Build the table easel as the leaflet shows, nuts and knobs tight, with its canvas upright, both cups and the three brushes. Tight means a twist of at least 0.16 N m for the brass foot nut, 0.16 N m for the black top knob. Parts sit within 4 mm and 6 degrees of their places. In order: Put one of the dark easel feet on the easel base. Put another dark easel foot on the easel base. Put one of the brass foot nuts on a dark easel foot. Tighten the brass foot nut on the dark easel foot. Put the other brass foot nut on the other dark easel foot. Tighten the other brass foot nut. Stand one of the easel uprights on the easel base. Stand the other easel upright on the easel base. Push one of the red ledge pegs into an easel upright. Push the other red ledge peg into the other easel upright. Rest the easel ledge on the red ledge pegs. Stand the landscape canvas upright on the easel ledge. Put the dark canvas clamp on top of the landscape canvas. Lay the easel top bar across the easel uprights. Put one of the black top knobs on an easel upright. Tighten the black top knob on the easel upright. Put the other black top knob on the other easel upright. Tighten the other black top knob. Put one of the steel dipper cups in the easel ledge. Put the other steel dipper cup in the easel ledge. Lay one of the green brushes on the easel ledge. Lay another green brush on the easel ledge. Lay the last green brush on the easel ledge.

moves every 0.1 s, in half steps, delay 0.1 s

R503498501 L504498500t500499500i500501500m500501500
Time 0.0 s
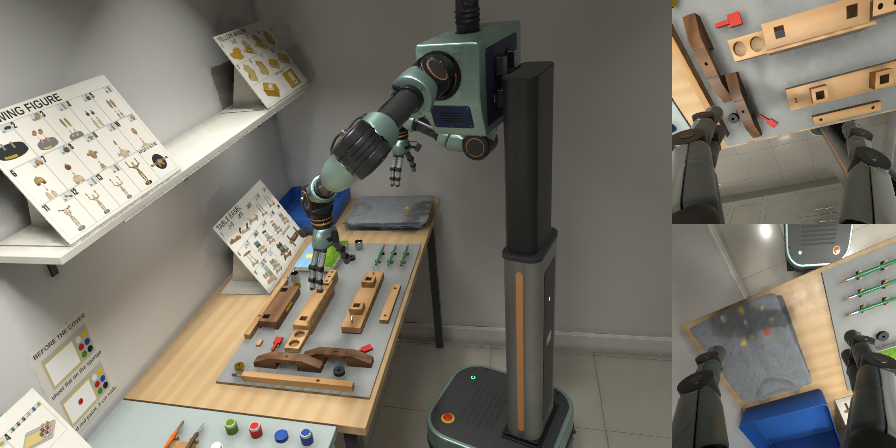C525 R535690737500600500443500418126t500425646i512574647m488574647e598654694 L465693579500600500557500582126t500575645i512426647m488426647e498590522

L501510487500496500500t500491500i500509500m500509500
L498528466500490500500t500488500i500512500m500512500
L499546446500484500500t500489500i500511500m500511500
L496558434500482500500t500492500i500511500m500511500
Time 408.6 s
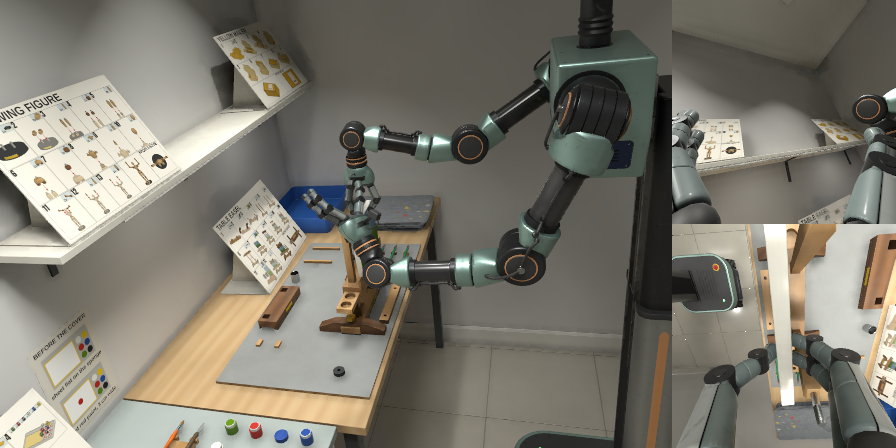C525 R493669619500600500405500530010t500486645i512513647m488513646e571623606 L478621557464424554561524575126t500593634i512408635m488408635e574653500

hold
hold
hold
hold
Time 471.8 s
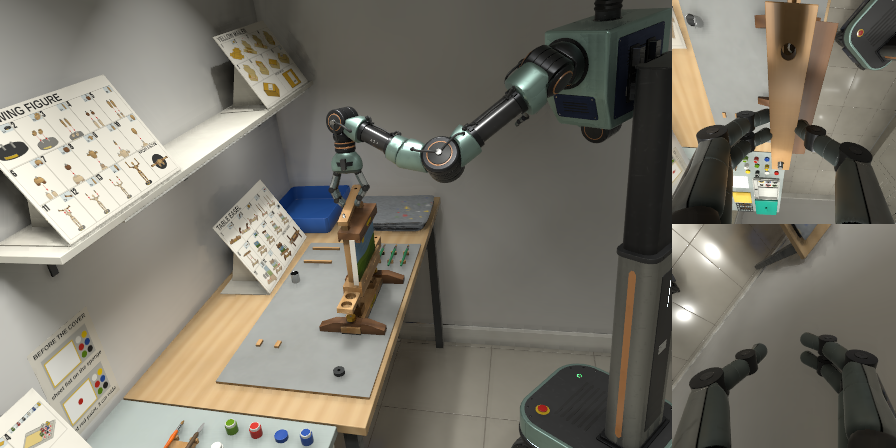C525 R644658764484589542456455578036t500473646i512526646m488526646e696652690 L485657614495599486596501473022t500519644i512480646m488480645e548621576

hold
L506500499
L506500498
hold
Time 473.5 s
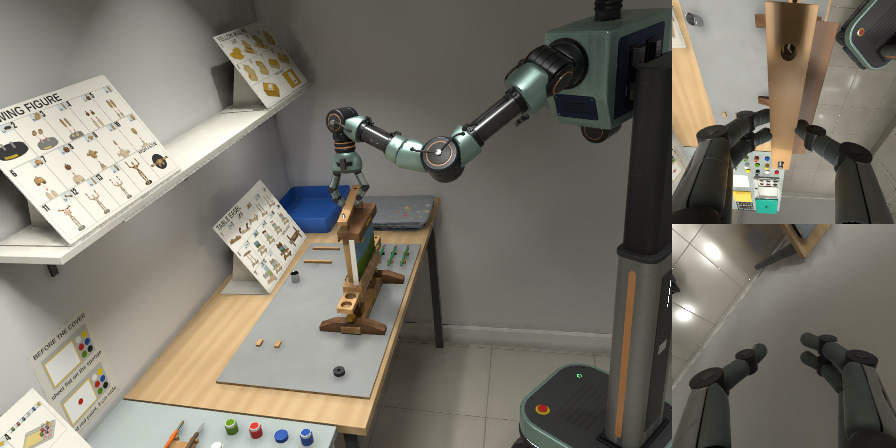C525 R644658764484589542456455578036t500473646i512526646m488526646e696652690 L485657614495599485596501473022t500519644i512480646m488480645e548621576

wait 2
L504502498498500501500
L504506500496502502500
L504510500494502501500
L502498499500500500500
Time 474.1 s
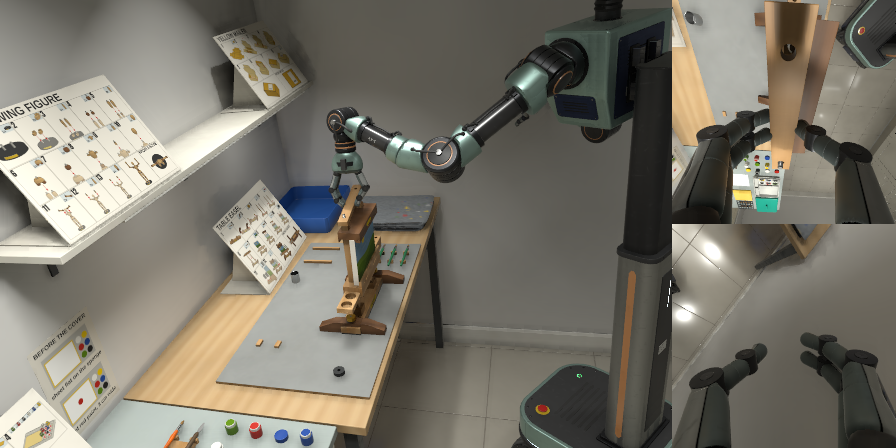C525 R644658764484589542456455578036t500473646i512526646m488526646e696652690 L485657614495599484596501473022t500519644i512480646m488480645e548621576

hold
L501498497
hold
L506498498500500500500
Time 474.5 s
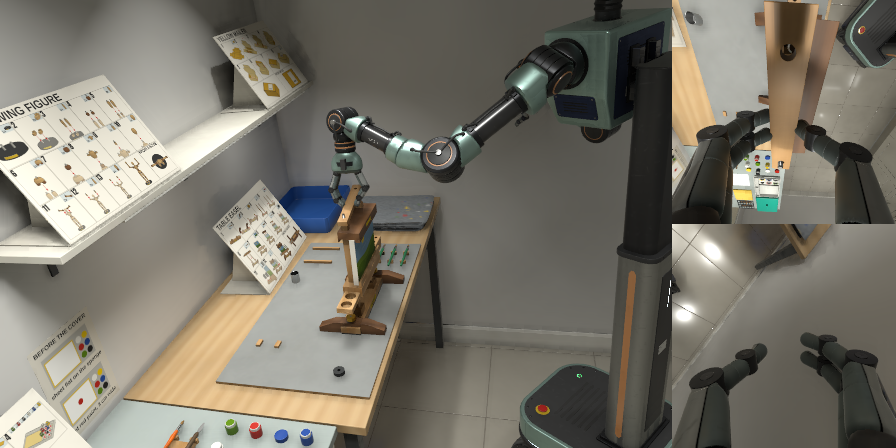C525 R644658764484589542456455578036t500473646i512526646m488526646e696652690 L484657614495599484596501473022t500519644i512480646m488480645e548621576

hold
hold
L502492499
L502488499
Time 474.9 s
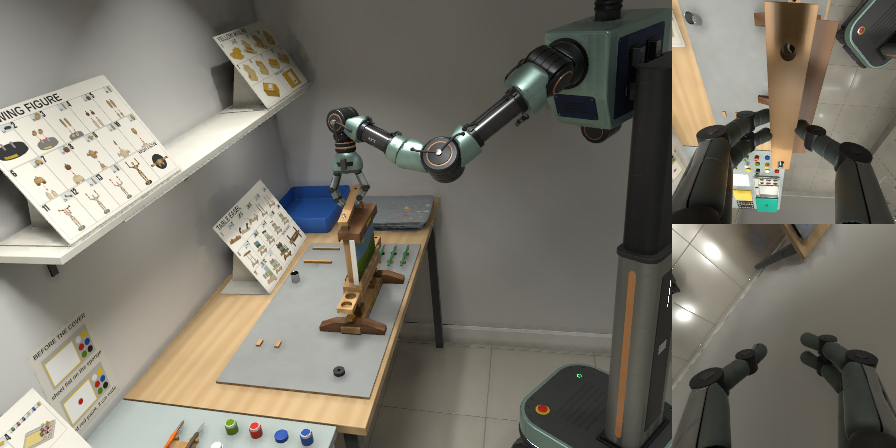C525 R644658764484589542456455578036t500473646i512526646m488526646e696652690 L485657614495599485596501473022t500519644i512480646m488480645e548621576

L504488500
hold
L506490499
hold
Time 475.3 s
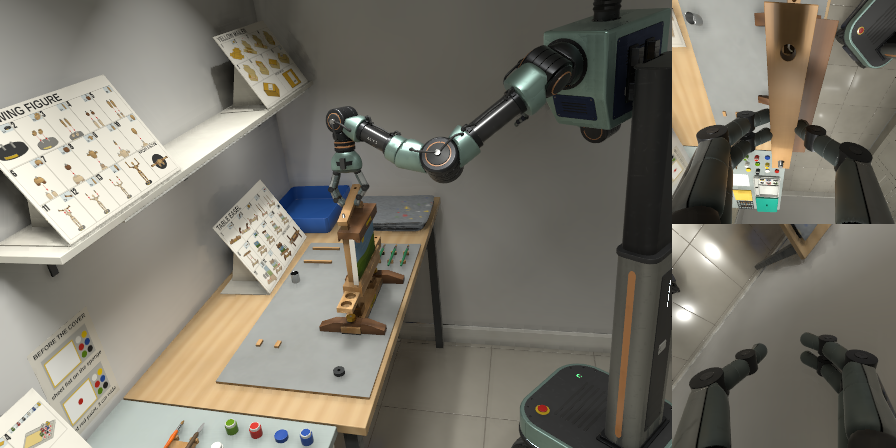C525 R644658764484589542456455578036t500473646i512526646m488526646e696652690 L484657614495599485596500473022t500519644i512480646m488480645e548621576

hold
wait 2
L504494500
L507498501494500502500
L507504501493502503500
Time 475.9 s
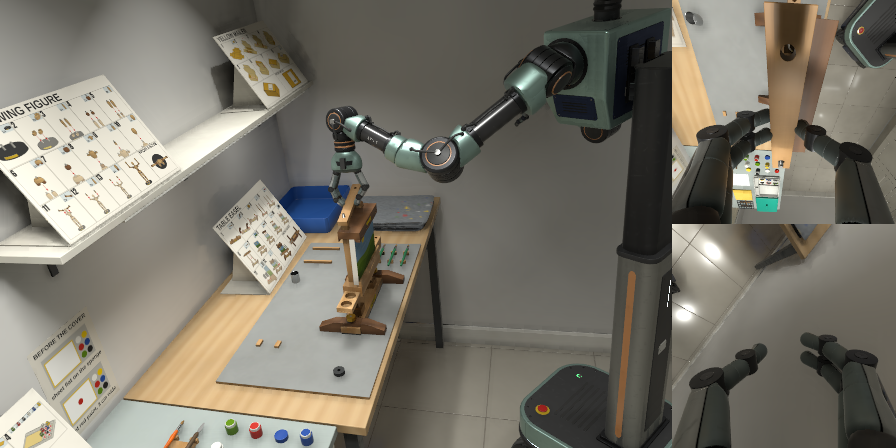C525 R644658764484589542456455578036t500473646i512526646m488526646e696652690 L484656614495599484596501473022t500519644i512480646m488480645e548621576

L508508503491502504500
L505510502491502504500
L503510501
L501498497502500499500
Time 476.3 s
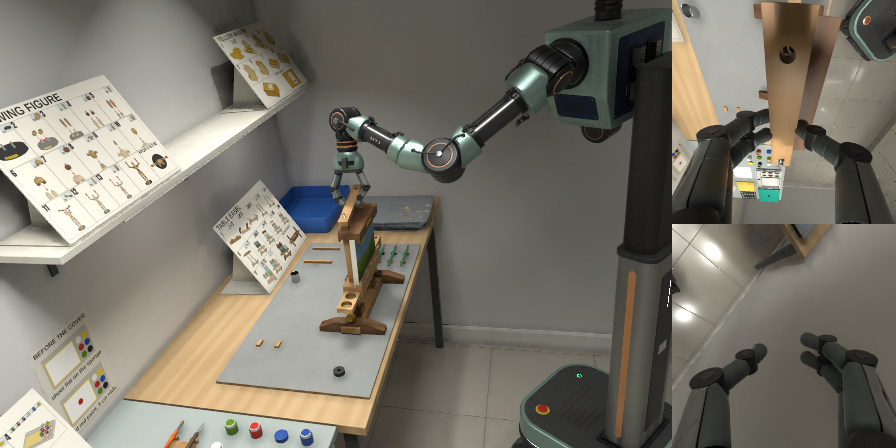C525 R645658764484589542456455578036t500473646i512526646m488526646e696652690 L485657614492597478596502472022t500519644i512480646m488480645e549623579

hold
hold
hold
L506498499
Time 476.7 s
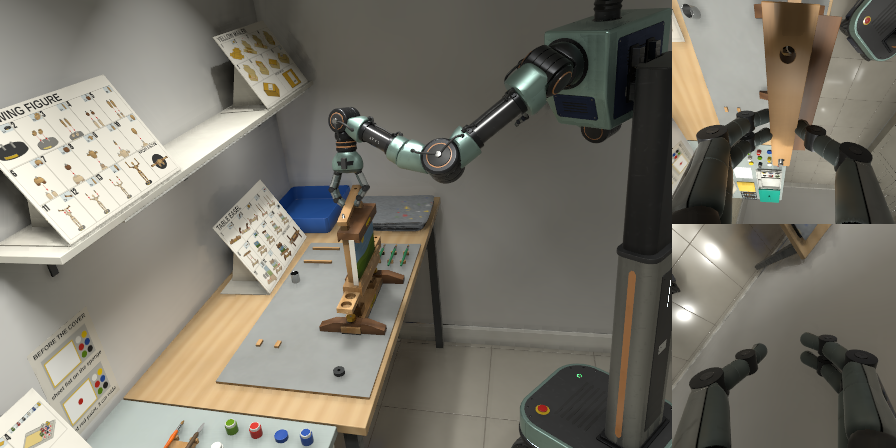C525 R644658764484589542456455578036t500473646i512526646m488526646e696652690 L484657614493598480596501472022t500519644i512480646m488480645e549623578

hold
hold
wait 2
L505500502
L506500504
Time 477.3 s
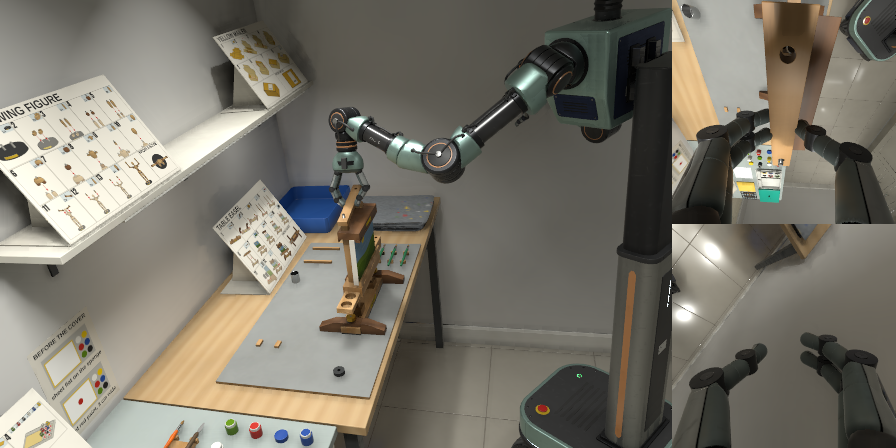C525 R644658764484589542456455578036t500473646i512526646m488526646e696652690 L485657614493598480596501472022t500519644i512480646m488480645e549623578

L507500501
L506500498
L505500496
L505500496
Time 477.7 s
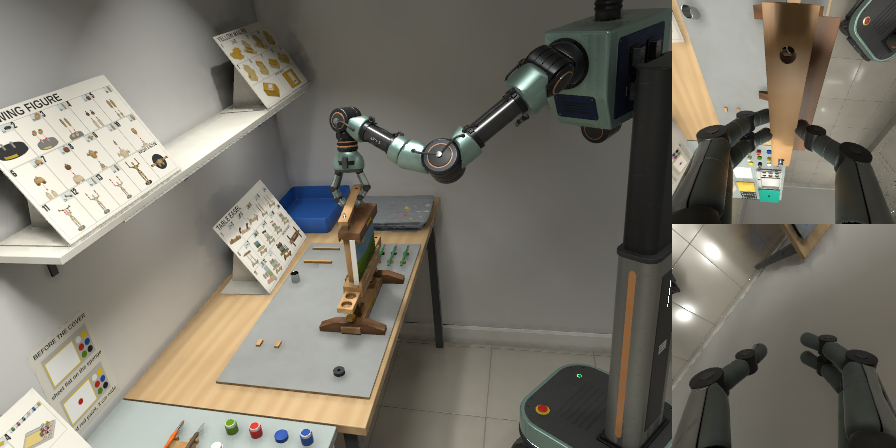C525 R644658764484589542456455578036t500473646i512526646m488526646e696652690 L485657614492598480596502472022t500519644i512480646m488480645e549623578

L504500494t500480492i500514496m500517494
L502500495
L498498496
L497496499
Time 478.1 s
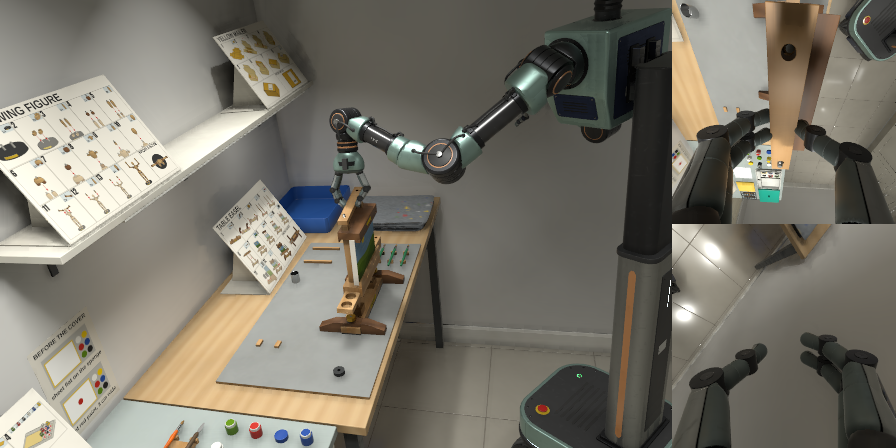C525 R644658764484589542456455578036t500473646i512526646m488526646e696652690 L485658614493598479596501472022t500519644i512480646m488480645e549623577

L498496501
L501496502
L503496503
L503498503
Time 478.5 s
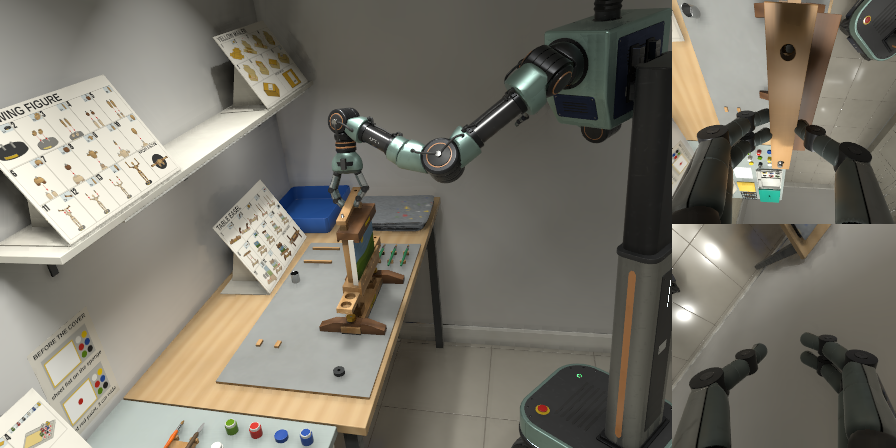C525 R644658764484589542456455578036t500473646i512526646m488526646e696652690 L484658614493598480596501472022t500519644i512480646m488480645e549623578

L506498504
L507496501
L507496497
hold
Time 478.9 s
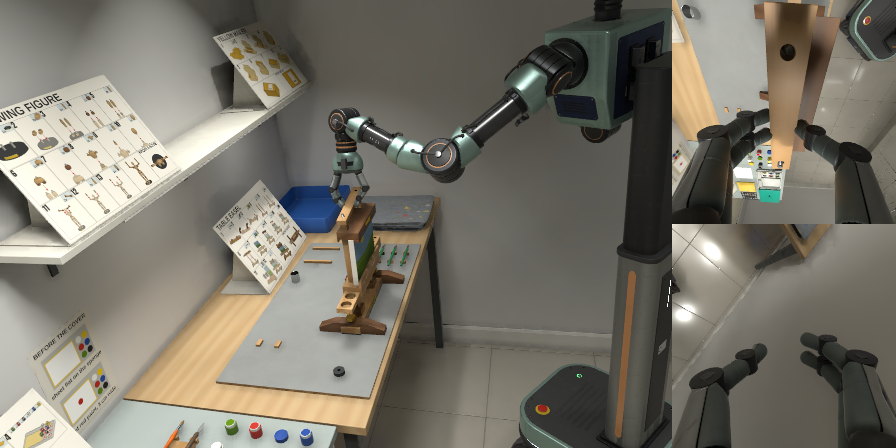C525 R644658764484589542456455578036t500473646i512526646m488526646e696652690 L484658615493598479596501472022t500519644i512480646m488480645e549623579

L505496496
hold
hold
hold
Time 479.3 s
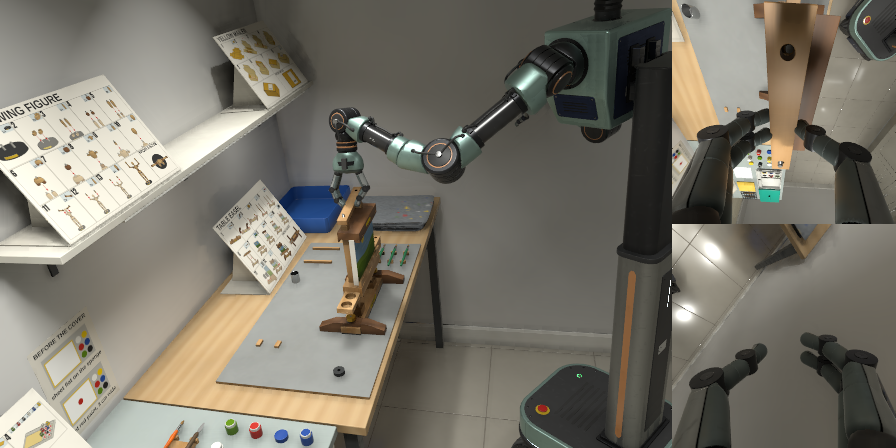C525 R644658764484589542456455578036t500473646i512526646m488526646e696652690 L485657614492598479596502472022t500519644i512480646m488480645e549623578

L504502500
L504512500494500501500
L504516500490502502500
hold
L504500500
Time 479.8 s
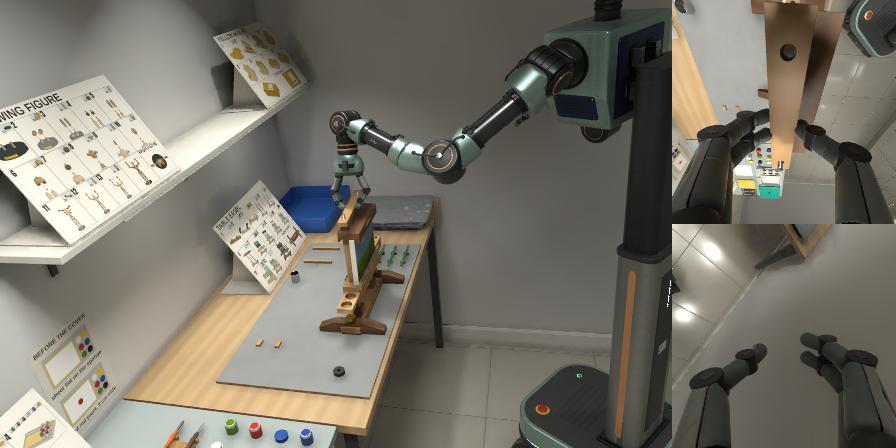C525 R644658764484589542456455578036t500473646i512526646m488526646e696652690 L485660614492597476596501471022t500519644i512480646m488480645e550624580

hold
hold
hold
hold
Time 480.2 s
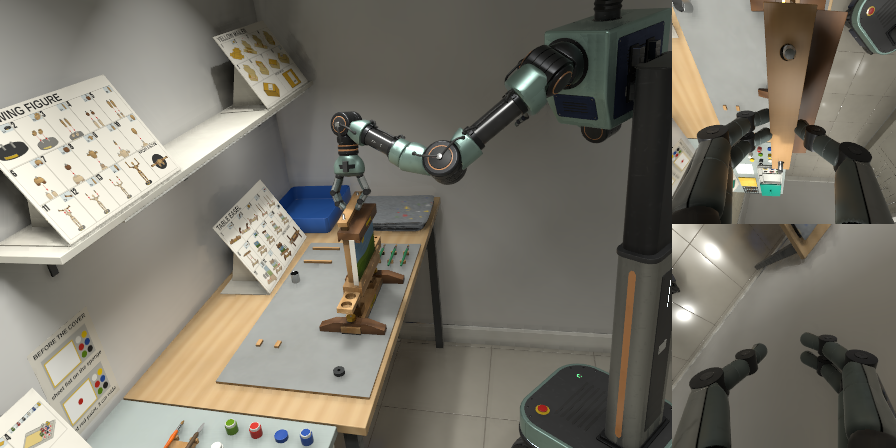C525 R644658764484589542456455578036t500473646i512526646m488526646e696652690 L485660614491597475596501471022t500519644i512480646m488480645e550625580

hold
L503500501498500501500
L503504501496500502500
hold
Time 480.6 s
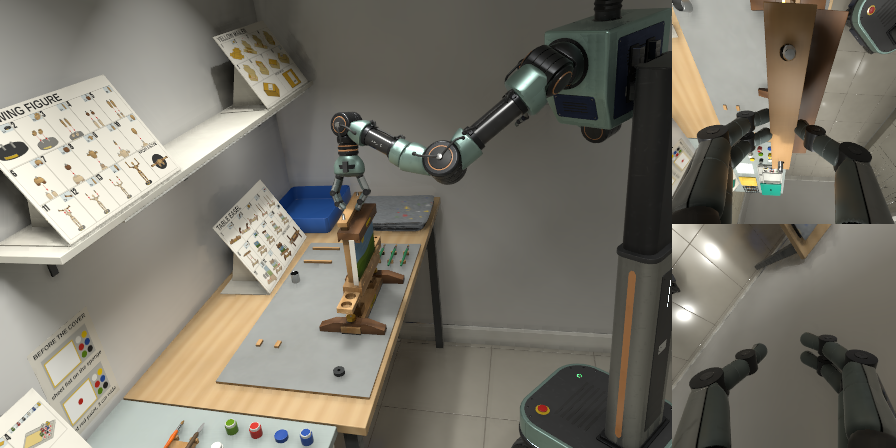C525 R644658764484589542456455578036t500473646i512526646m488526646e696652690 L485661615491596474596501471022t500519644i512480646m488480645e550625581

hold
Lt500481492m500516494
Lt500491497i500507498m500508498
Lt500501500i500499500m500500501
Lt500502500i500498500m500498500
Lt500502500i500497500m500497500
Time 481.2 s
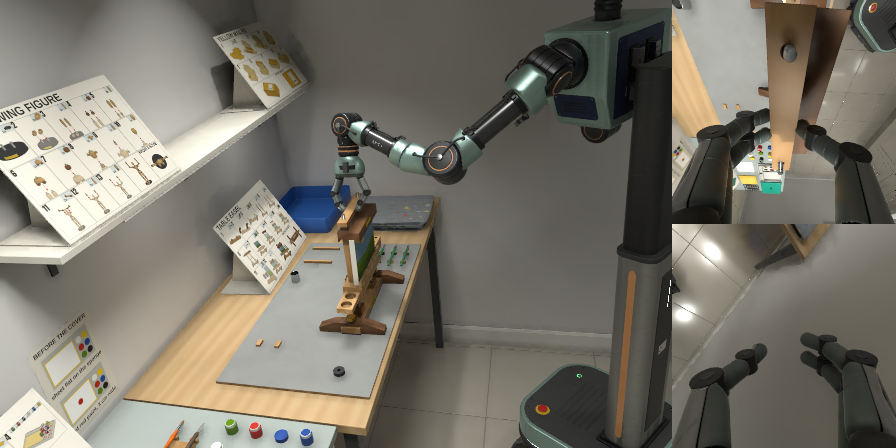C525 R644658764484589542456455578036t500473646i512526646m488526646e696652690 L485661615491596474596501471025t500521645i512479647m488479646e550626581

Lt500503500i500496500m500496500
Lt500507500i500494500m500493500
L504498498m500495501
Lt500505501i500496500
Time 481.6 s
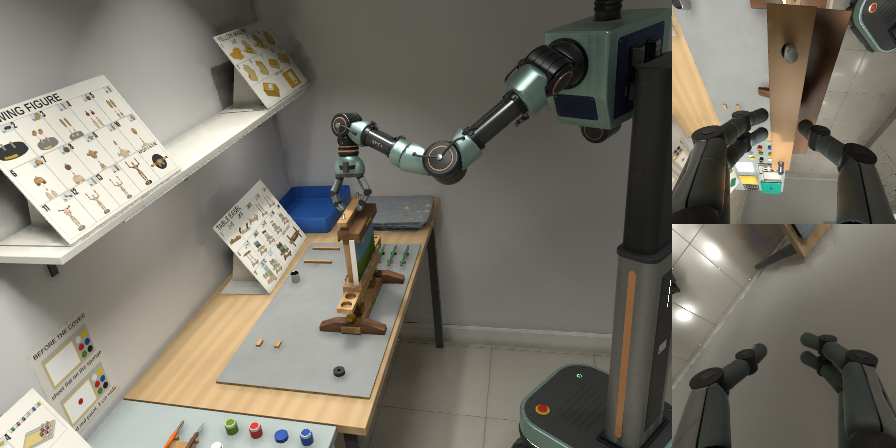C525 R644658764484589542456455578036t500473646i512526646m488526646e696652690 L485661615491596474596501471035t500526645i512474647m488474646e550626581

Lt500503501
hold
L504490498504500498500t500501500
L504480498514500496500
L503466497523500492500
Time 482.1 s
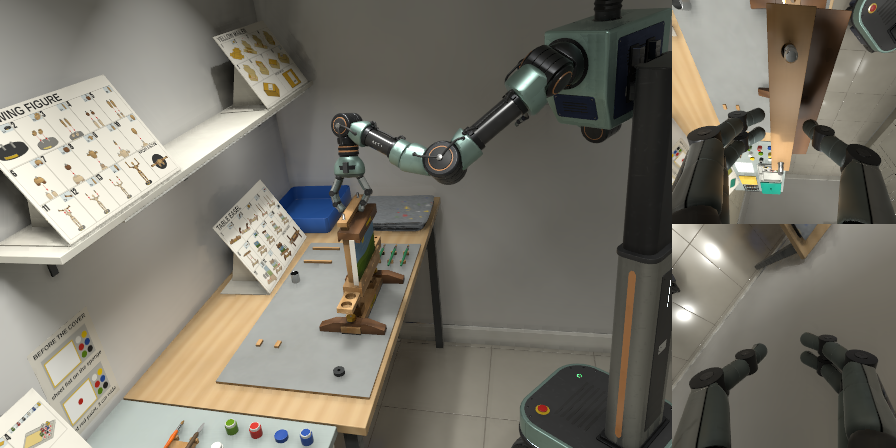C525 R644658764484589542456455578036t500473646i512526646m488526646e696652690 L485660615492597476596501471041t500530646i512471647m488472646e549624579

L502456495527500491500
L502448495529500492500m500499500
L503450497525500493500
L503462497517500495500
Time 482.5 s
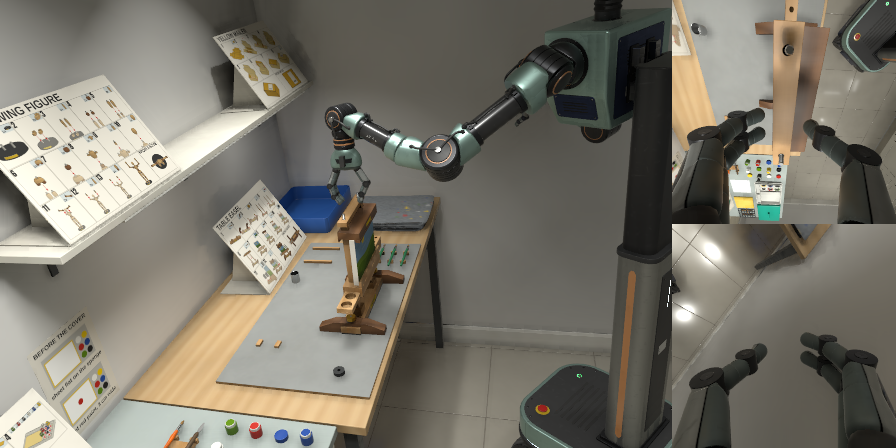C525 R644658764484589542456455578036t500473646i512526646m488526646e696652690 L485653615497600492596501471042t500530646i512471647m488471646e547618572

hold
hold
L504498500
hold
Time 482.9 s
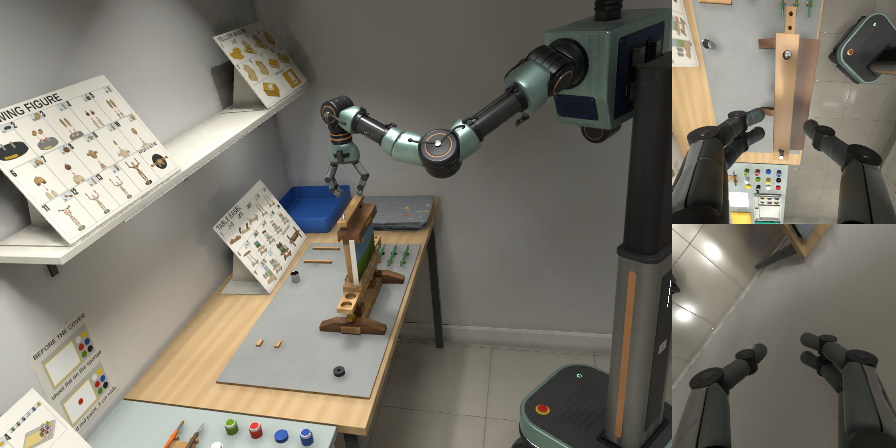C525 R644658764484589542456455578036t500473646i512526646m488526646e696652690 L485649614499600500596501471042t500530646i512471647m488471646e546614568

B500504499
B499514498
L501498497502500499500 B499527496
B499540494
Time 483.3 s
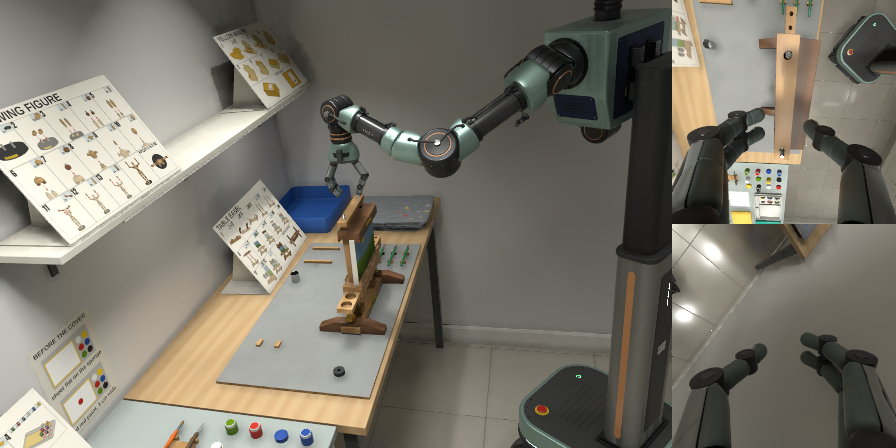C525 R643659763484589542456456578036t500473646i512526646m488526646e692652686 L483648614499600499595501470042t500530646i512471647m488471646e541614565

L491506489 B499550493
B498560491
B498563490
B498564490
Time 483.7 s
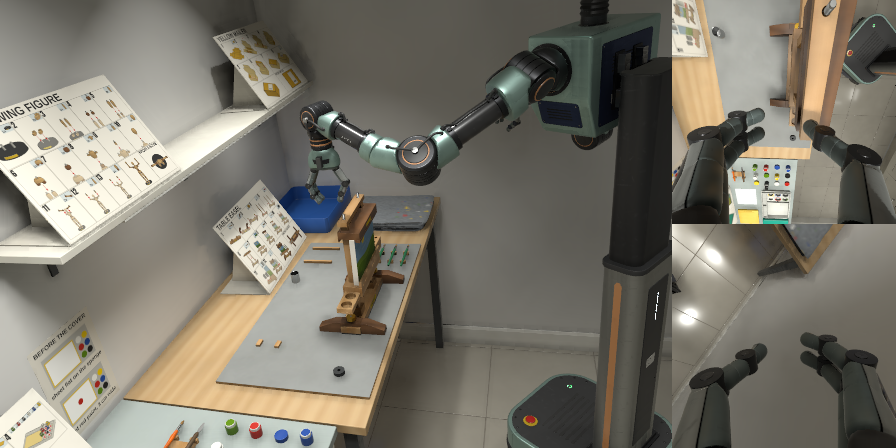C525 R629658748485589542458455579036t500473646i512526646m488526646e676652671 L465649603500600500595501468042t500530646i512471647m488471646e522614554

B498561491
B498556492
B498548493
B499537494
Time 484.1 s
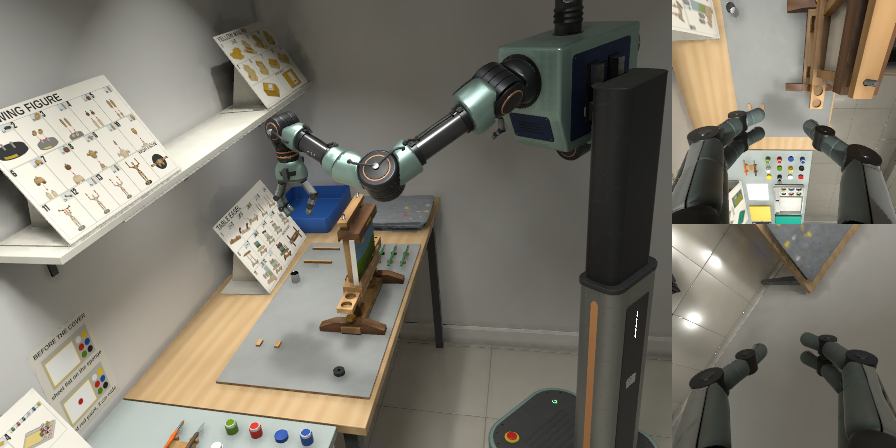C525 R614658735486589543460455580036t500473646i512526646m488526646e662652659 L447649593500600500594500466042t500530646i512471647m488471646e506614544

B499524496
B500512498
hold
hold
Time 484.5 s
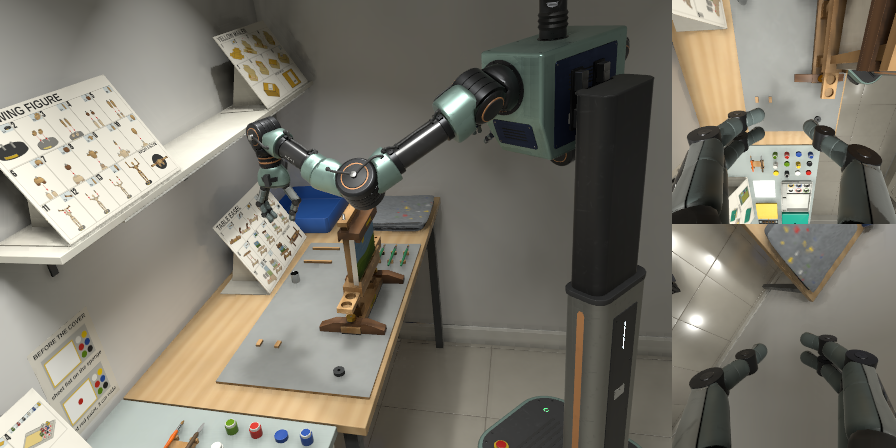C525 R606658728487589543461455580036t500473646i512526646m488526646e655652652 L438649588500600501594500465042t500530646i512471647m488471646e496614539

hold
hold
hold
hold
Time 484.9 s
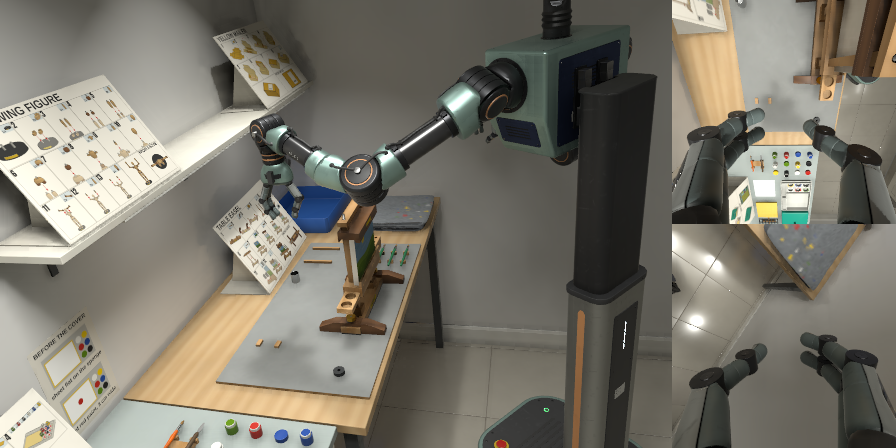C525 R608659729487589543461456581036t500473646i512526646m488526646e654652651 L440648590499600500594501465042t500530646i512471647m488471646e497614539

hold
hold
hold
L510522489
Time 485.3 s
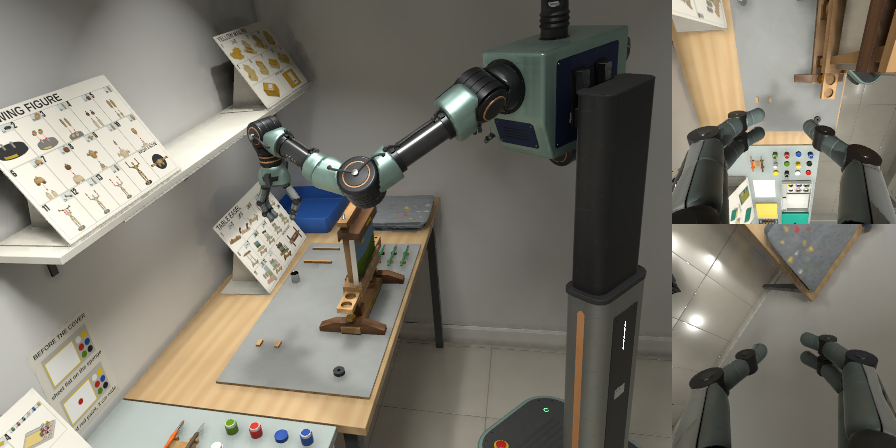C525 R607658728487589543461455580036t500473646i512526646m488526646e654652651 L439649589500600500594500465042t500530646i512471647m488471646e497614539

L514552477501502497500
L517576464
L519584459504502498500
L523584453504500498500
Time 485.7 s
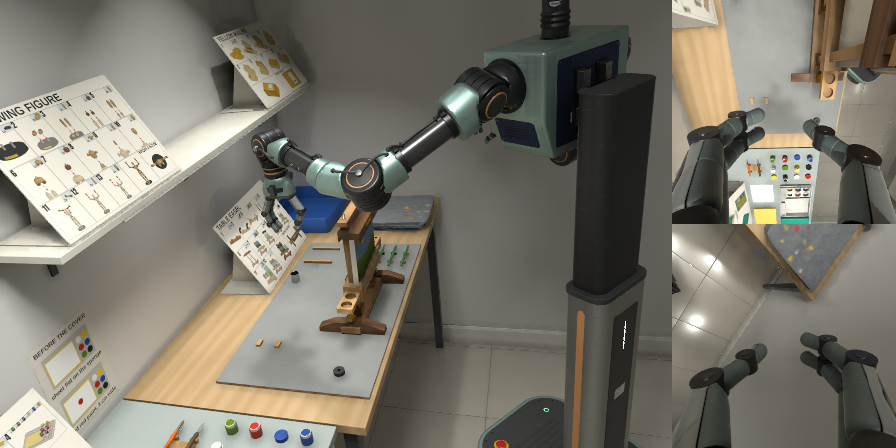C525 R607658729487589543461455581036t500473646i512526646m488526646e654652651 L441659585501600501593499464042t500530646i512471647m488471646e499615532

L527582451
L529580451
L530580448501498497500
L530578443
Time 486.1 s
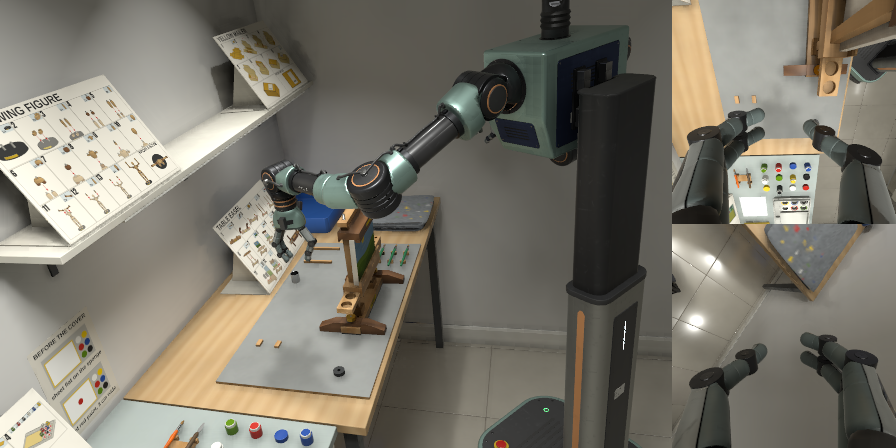C525 R607658728487589543461455581036t500473646i512526646m488526646e654652651 L445677575502600502593499464042t500530646i512471647m488471646e503612520

L530578439500498500500
L530578439501498502500
L531574441501496502500
L532574438
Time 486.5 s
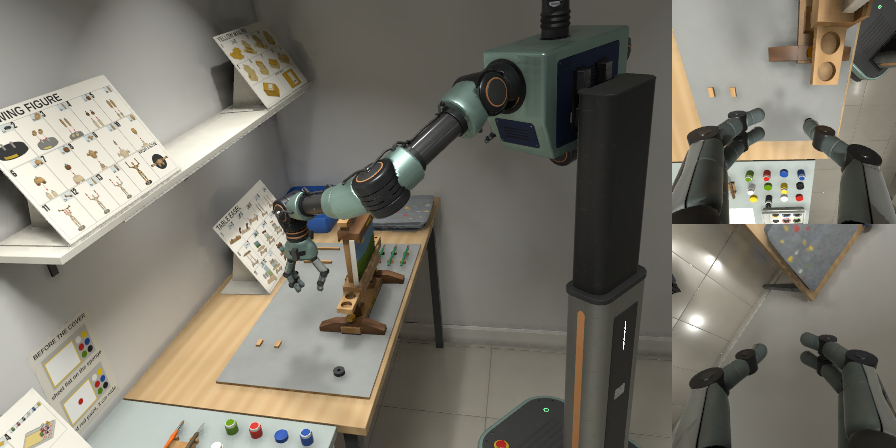C525 R607658728487589543461455581036t500473646i512526646m488526646e654652651 L451694563502600502594499465042t500530646i512471647m488471646e506609512

L533574436498498501500
L531570436499496503500
L531570435497496503500
L530570433
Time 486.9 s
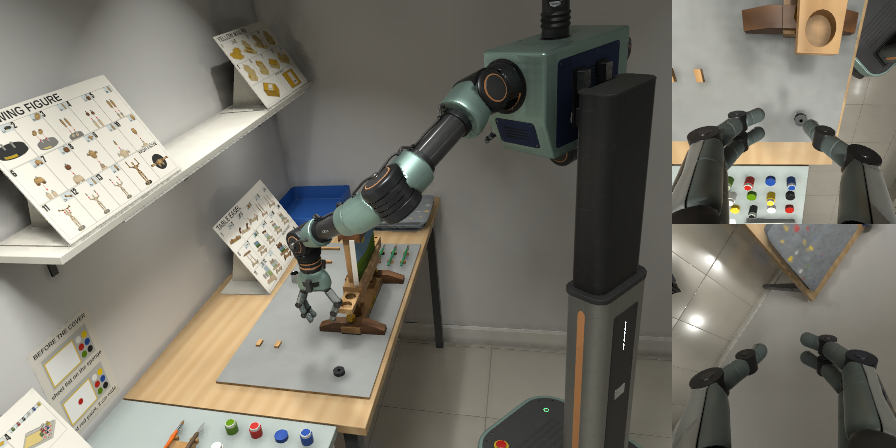C525 R607658728487589543461455581036t500473646i512526646m488526646e654652651 L458713548501600502595500468042t500530646i512471647m488471646e512612506

L531568435499498503500
L522558451499498503500
L516550467
L508530488498498501500
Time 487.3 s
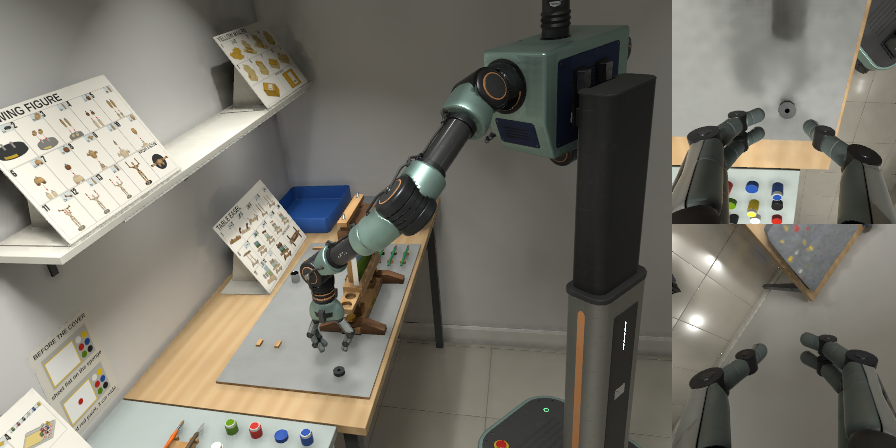C525 R607658728487589543461455580036t500473646i512526646m488526646e654652652 L463725537500600501595500469042t500530646i512471647m488471646e517618505

hold
L503498501
hold
hold
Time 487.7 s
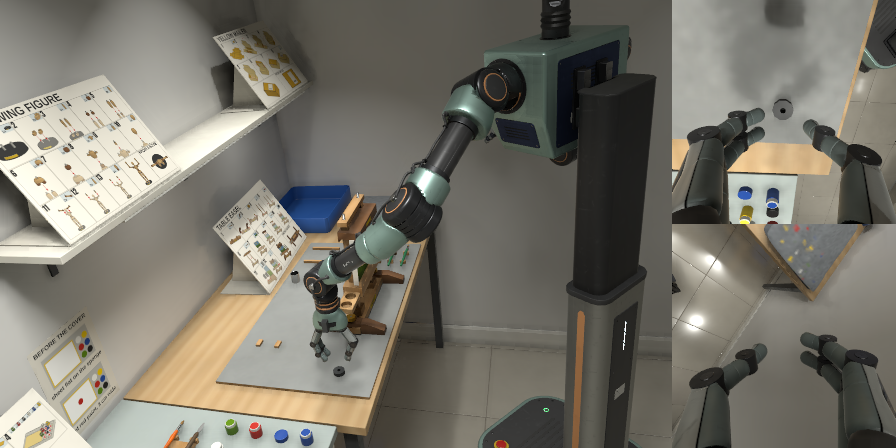C525 R607658729487589543461455581036t500473646i512526646m488526646e654652652 L463730536500600500596500470042t500530646i512471647m488471646e519622506

hold
hold
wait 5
L500514500
L500530500
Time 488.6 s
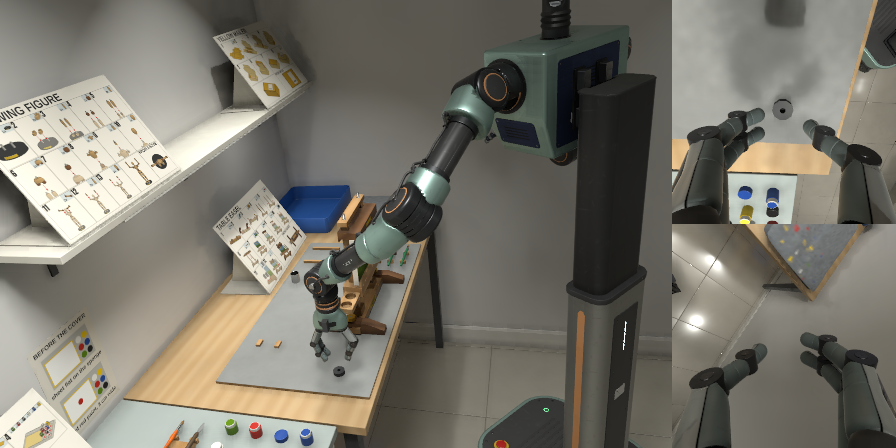C525 R607658728487589543461455581036t500473646i512526646m488526646e654652651 L463730536500600500595500470042t500530646i512471647m488471646e520623507

L503540501
L502538499501500502500
L502534499
L504526498
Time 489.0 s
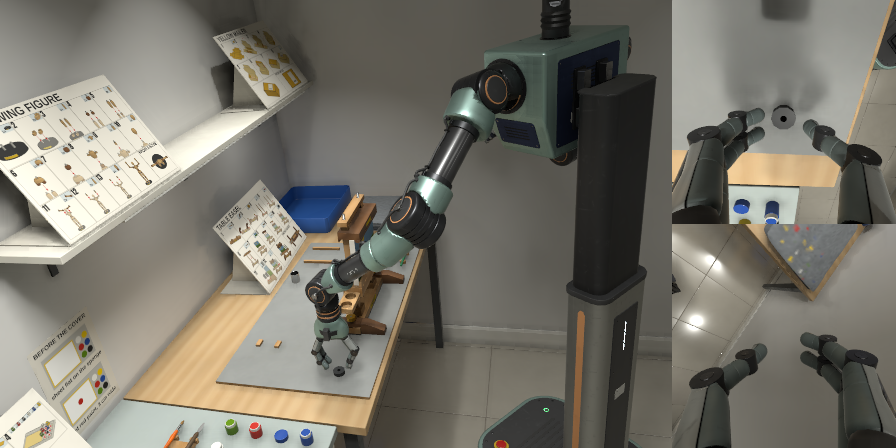C525 R607658728487589543461455581036t500473646i512526646m488526646e654652651 L463737536500600500595500470042t500530646i512471647m488471646e522630512

L504514498
hold
hold
hold
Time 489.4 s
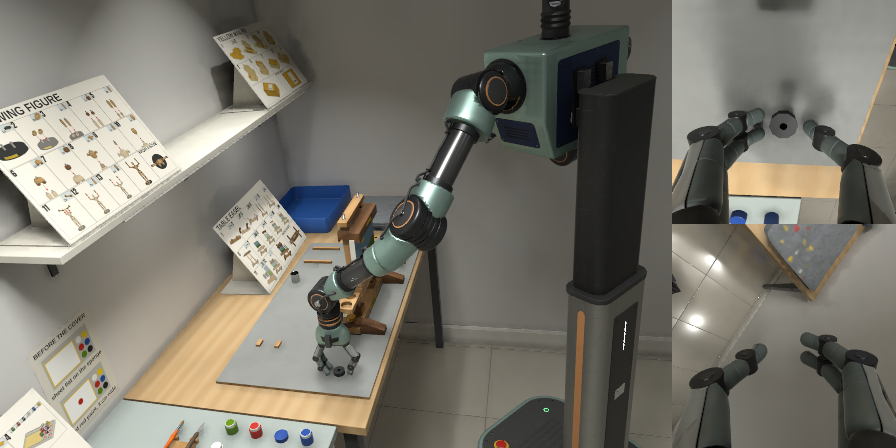C525 R607658728487589543461455580036t500473646i512526646m488526646e654652651 L463741536499600500595501470042t500530646i512471647m488471646e523633515

L503498501
L503502501
L502504499499500498500
L502504499
L503502501
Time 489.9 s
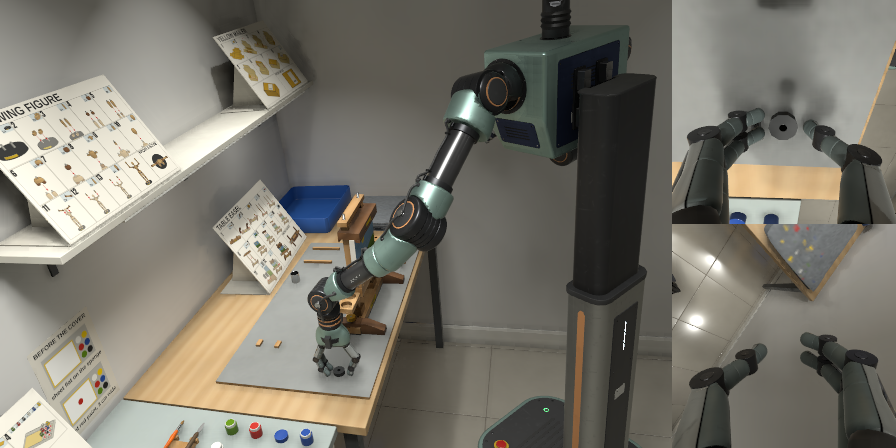C525 R607658728487589543461455581036t500473646i512526646m488526646e654652651 L463742536500600500595500470042t500530646i512471647m488471646e523634516

L502498499
L504496498i500499500
hold
L502498499
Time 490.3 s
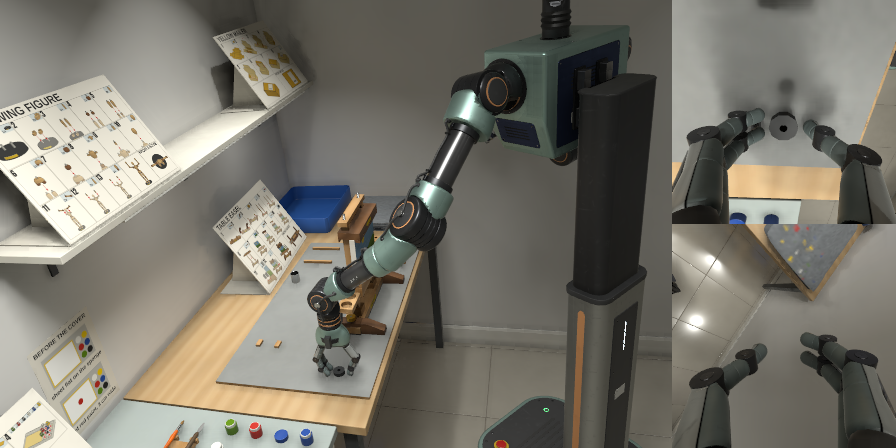C525 R607658728487589543461455580036t500473646i512526646m488526646e654652651 L463742536500600500595500470042t500530646i512471647m488471646e523634517

hold
hold
L506496499
Lt500496500i500504500m500504500
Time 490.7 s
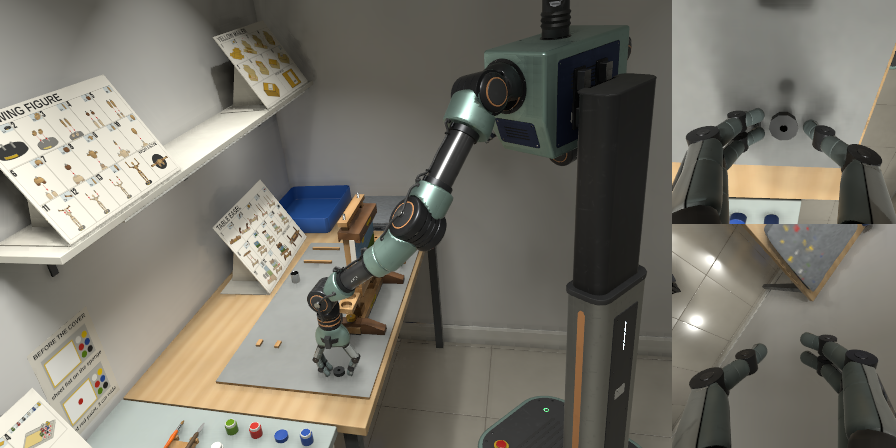C525 R607658728487589543461455581036t500473646i512526646m488526646e654652651 L463742536500600500595500470042t500530646i512471646m488471646e523634516

L504496498501500502500t500488500i500512500m500512500
hold
Lt500496499i500503500m500502500
Lt500490497i500507498m500507498
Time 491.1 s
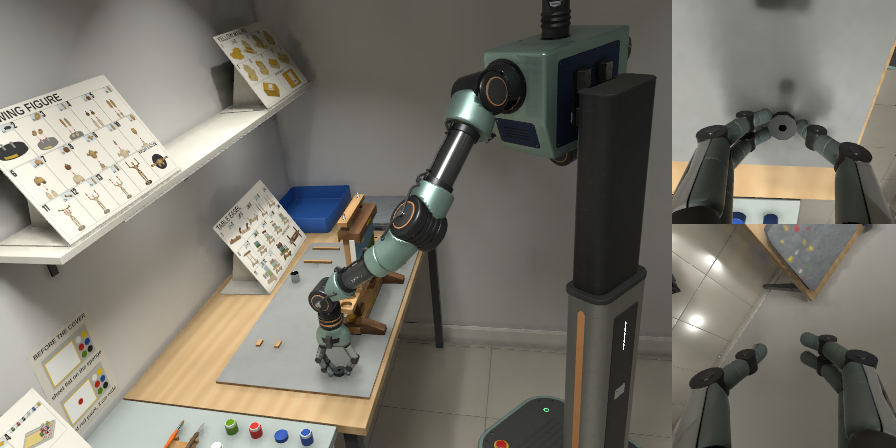C525 R607658728487589543461455580036t500473646i512526646m488526646e654652651 L464742536499600500595501470025t500521646i512479647m488479647e523634516

Lt500485494i500511496m500511496
Lt500483493i500513495m500514495
Li500513495
Lt500484494i500514496m500514496
